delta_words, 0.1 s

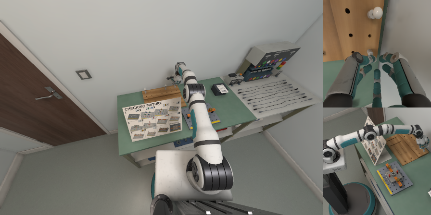R 149 755 882, -2 93 37, 56 -30 77, 28, tips 0 -21 146, 20 -7 146, 13 18 146, -13 18 146, -21 -7 146. Base. Camera 861, 0 81 59, 100 0 0

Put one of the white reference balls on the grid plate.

R right 0 close 13t500500501i500500501m500500501r501499501l500500501 B500500500
